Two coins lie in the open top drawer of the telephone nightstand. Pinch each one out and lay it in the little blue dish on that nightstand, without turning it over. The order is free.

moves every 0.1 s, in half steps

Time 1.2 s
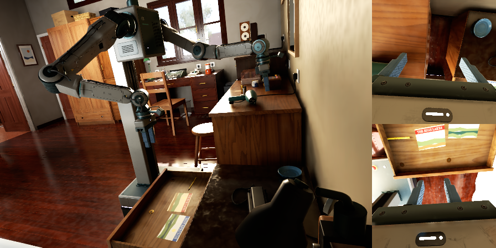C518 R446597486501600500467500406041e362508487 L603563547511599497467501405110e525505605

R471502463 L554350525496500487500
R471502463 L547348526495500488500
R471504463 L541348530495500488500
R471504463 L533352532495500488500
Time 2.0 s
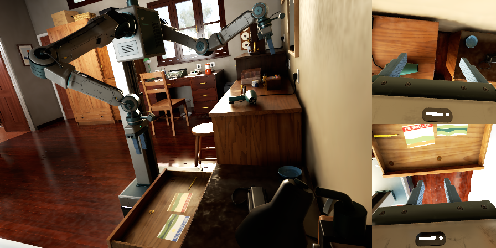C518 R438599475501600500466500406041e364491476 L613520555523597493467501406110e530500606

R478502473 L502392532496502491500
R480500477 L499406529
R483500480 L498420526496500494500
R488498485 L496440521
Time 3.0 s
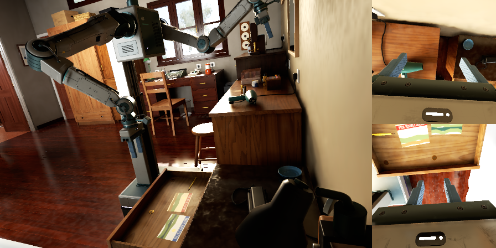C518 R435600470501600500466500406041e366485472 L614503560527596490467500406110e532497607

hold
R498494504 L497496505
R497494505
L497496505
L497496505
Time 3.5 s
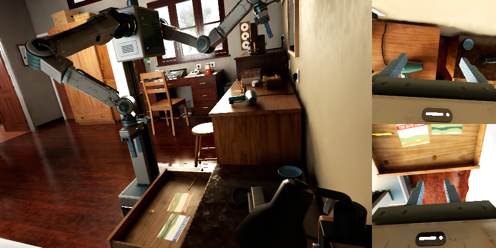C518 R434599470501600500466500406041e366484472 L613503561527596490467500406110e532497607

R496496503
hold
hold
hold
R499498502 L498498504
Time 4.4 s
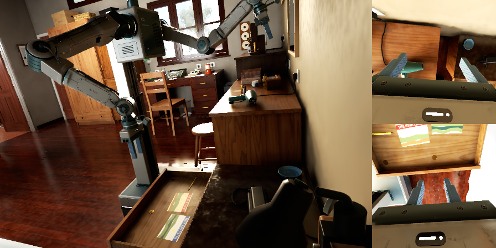C518 R434601470501600500466500406041e366486472 L613504561527596490467500406110e532499607

R499548502e497560505 L499550502e501548498
R499558502e491578513 L499560502e498556499
R499564502e488586519 L498564504e498560499
R499560502e494578513 L498560504e498558499
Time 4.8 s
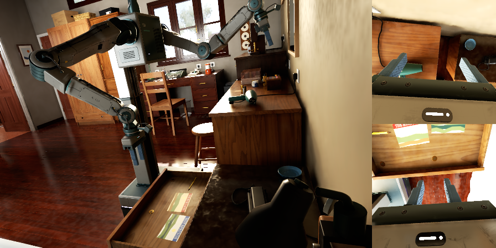C518 R434610470500600500466500406041e365496473 L613513561527596490467500406110e532507607

R499556502e496570507 L498556504e498556499
R497554501e498564504 L498554504e501554498
R499552502e500560500 L498552504e501554498
R499554502e500562500 L498554504e501556498
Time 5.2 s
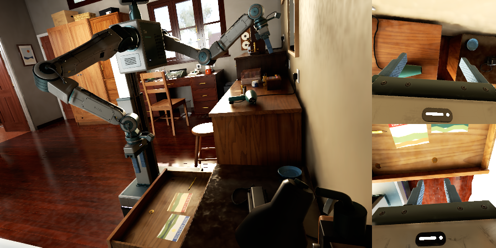C518 R434619470501600500466500406041e364506474 L613522561527596490467500406110e532516607

R499556502e500564500 L498556504e501556498
R499554502e503560499 L499556502e501556498
R497556501e499564502 L499558502e501558498
R499554502e499562502 L499556502e501556498
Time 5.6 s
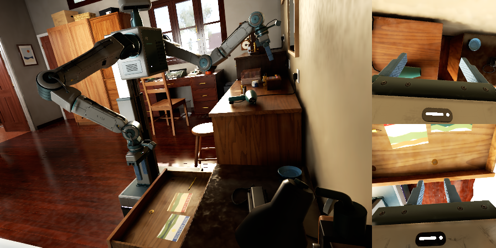C518 R434628470501600500466500406041e364515474 L613531561527596490467500406110e532525607

R499554502e499562502 L498554504e501556498
R499552502e503560499 L498552504e501554498
R499552502e503558499 L498552504e501554498
R499554502e499562502 L499554502e501556498
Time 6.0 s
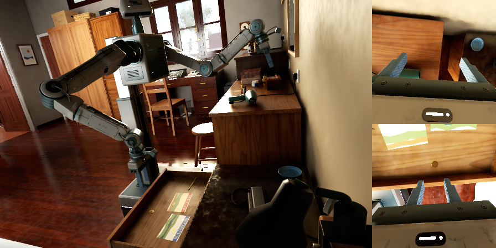C518 R434637470501600500466500406041e364523474 L613540561527596490467500406110e532533607

R499554502e499562502 L499554502e501556498
R497552501e500560500 L499554502e501556498
R497550501e501556498 L498552504e501554498
R497552501e499560502 L498552504e501554498
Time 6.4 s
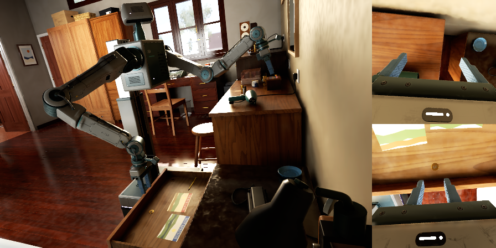C518 R434645470500600500466500406041e365532474 L613548561527596490467500406110e532542607

R499550502e500558500 L498552504e501554498
R499552502e499560502 L498552504e501554498
R499550502e502558501 L499552502e501554498
R499554502e498562504 L499552502e501554498
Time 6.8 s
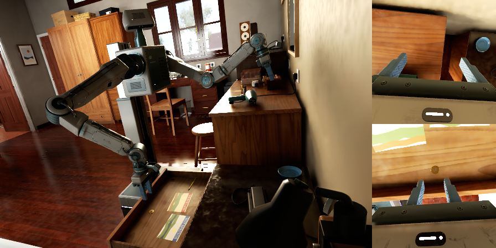C518 R434653470501600500466500406041e365540474 L613557561527596490467500406110e532550607

R499554502e499562502 L499554502e501554498
R499554502e499562502 L499554502e501556498
R499554502e500562500 L499554502e501556498
R499552502e504558497 L498552504e501556498
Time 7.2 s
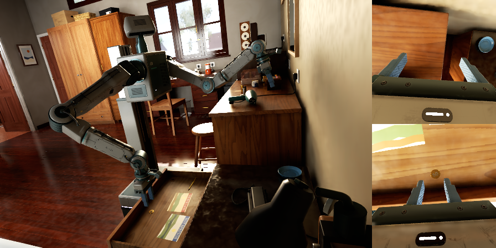C518 R434662470501600500466500406041e364549474 L613565561527596490467500406110e532559607

R499548502e507548490 L498548504e501554498
R499538502e513532484 L498540504e504548497
R499528502e512524486 L499530502e504534497
R499516502e506516492
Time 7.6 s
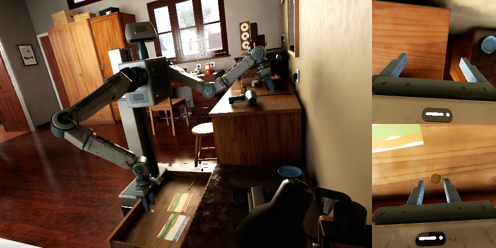C518 R434669470500600500466500406041e366554472 L613572561527596490467500406110e532567607

Re503512499
hold
hold
hold
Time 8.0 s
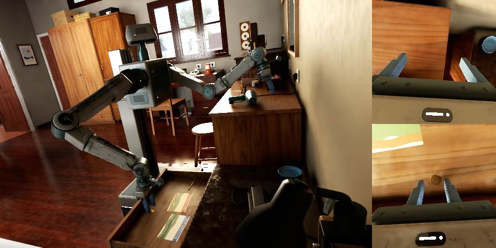C518 R434670470501600500466500406041e366555472 L613573561527596490467500406110e532568607

hold
R499500497
R500502496501500503500
R501506494
R501508494
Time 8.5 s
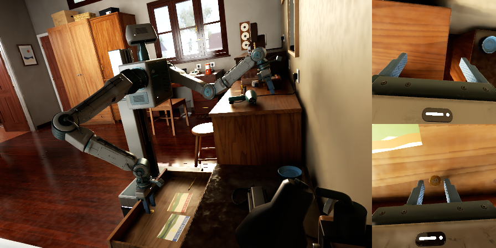C518 R434671470500600500466500406041e366557473 L613573561527596490467500406110e532568607

R501510494
R499512497
R500512500
R500510500
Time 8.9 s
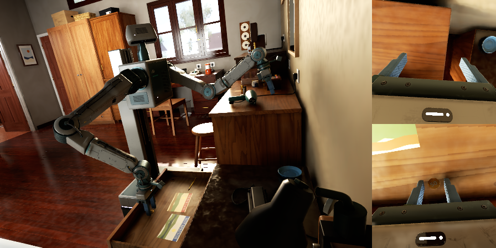C518 R435673469499600500466500406041e364561475 L613573561527596490467500406110e532568607

R499508502
R500508500
R499496502
hold
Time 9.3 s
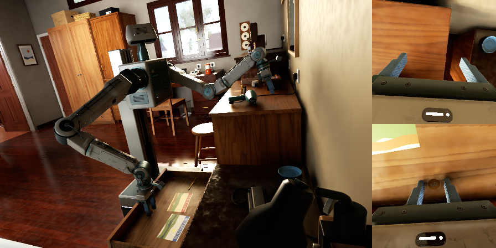C518 R435674469499600500467500406040e364563476 L613573561527596490467499406110e532568607

hold
hold
hold
hold
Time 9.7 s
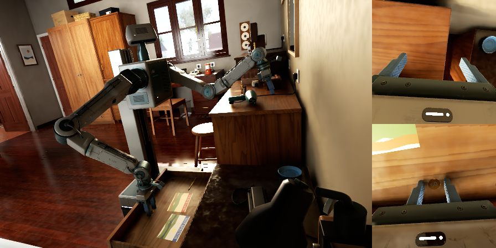C518 R435673469499600500466500406041e364562476 L613573561527596490467500406110e532568607

R500498500500500500460
hold
hold
hold
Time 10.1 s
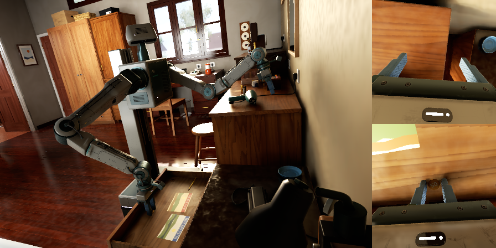C518 R435674469499600501467500406025e364563476 L613573561527596490467500406110e532568607

hold
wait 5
R502486501
R508472502
R527462505
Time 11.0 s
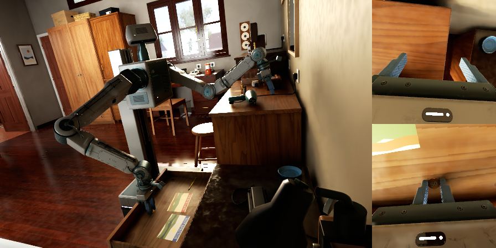C518 R435673469499600500466500406024e365561475 L613574561527596490467500406110e532568607

R550458507498500499500
R581454512497500496500
R607450514496500494500
R629444516497500492500
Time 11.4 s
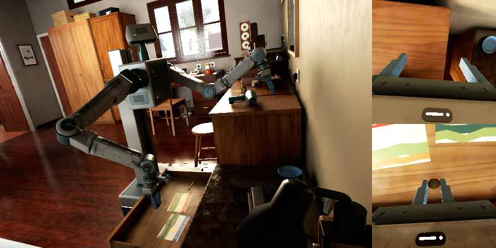C518 R445666470500600500466500406024e367564474 L613574561527596490467500406110e532568607

R640442519496500489500
R648440521496498487500
R651438525496500487500
R653438525494500486500
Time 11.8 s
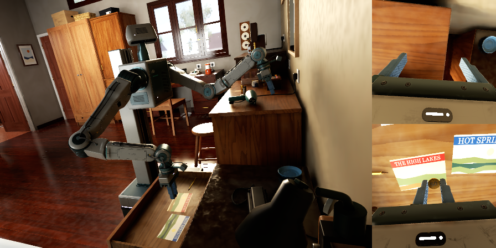C518 R467658473506600498467500406024e375584482 L613574561527596490467500406110e532568607

R653438525494500486500
R653440525495500484500
R654442524495498484500
R656446525495500484500
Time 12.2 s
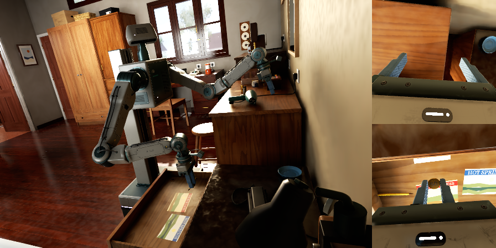C518 R490649476514599495467500406024e393604491 L613574561527596490467500406110e532568607

R656450523495500484500
R659454522495500484500
R658458519493498483500
R662464517493498483500
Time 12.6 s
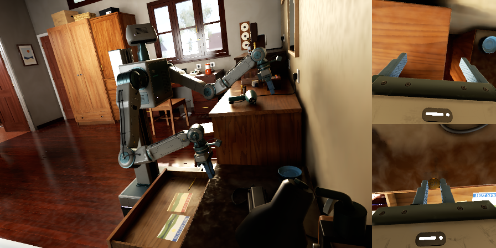C518 R514643479522597493467501406024e418616503 L613574561527596490467500406110e532568607

R662472512493500483500
R663478510494500486500
R663484506494500486500
R664490504494500486500
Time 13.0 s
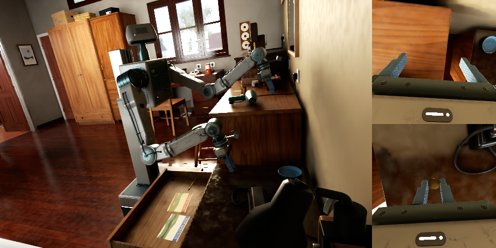C518 R539639481529595490468500405024e442619513 L613574561527596490467500406110e532568607

R664496500494500486500
R665502498494498486500
R664506495494498486500
R660512493496498487500
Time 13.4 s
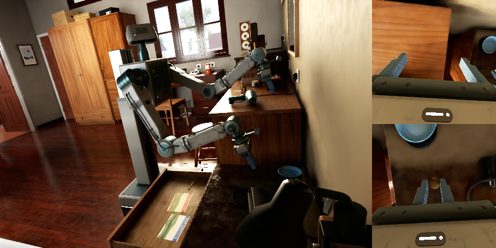C518 R564639480536593488468500405024e463614520 L613574561527596490467500406110e532568607

R652514492496500489500
R637516491
R616516491
R590516494
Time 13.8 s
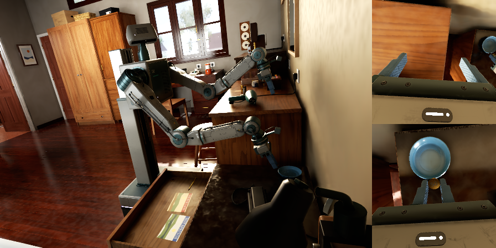C518 R586642479540591487468500405024e481603521 L613574561527596490467500406110e532568607

R564514494
R538510495
hold
hold
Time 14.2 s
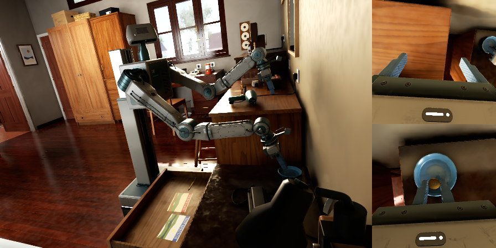C518 R595644478540591487468500405024e489596521 L613574561527596490467500406110e532568607

hold
hold
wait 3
R498498499
hold
